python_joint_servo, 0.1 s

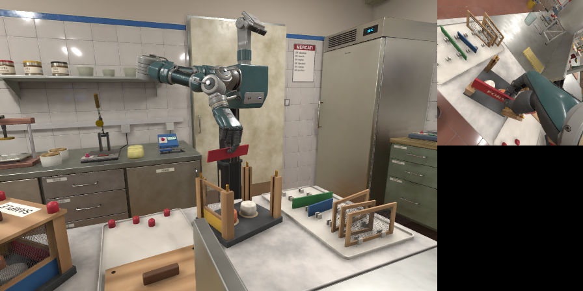R joints 35 98 -51 124 69 -51 34, 403 -360 243, -16 -3 -99, 99 5 -16, 1, tips 15 39 124, 24 54 126, 6 56 125, -10 42 56, -22 42 51. Torso joints 891. Base. Camera 1026 -809 406, -82 53 -19, 55 84 -2
arm.servo_j([0.617, 1.702, -0.883, 2.172, 1.209, -0.884, 0.599])
arm.gripper.move(0.001)
arm.move_thumb(0.015, 0.039, 0.124)
arm.move_index(0.024, 0.054, 0.126)
arm.move_middle(0.006, 0.056, 0.125)
arm.move_ring(-0.010, 0.042, 0.056)
arm.move_little(-0.022, 0.042, 0.051)
torso.move(0.891)
base.move(0.000, 0.000, 0.000)

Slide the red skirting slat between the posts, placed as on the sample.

arm.servo_j([0.587, 1.703, -0.926, 2.142, 1.144, -0.830, 0.664])
arm.gripper.move(0.000)
arm.move_thumb(0.016, 0.050, 0.120)
arm.move_index(0.022, 0.047, 0.123)
arm.move_middle(0.006, 0.051, 0.123)
arm.move_little(-0.021, 0.041, 0.052)
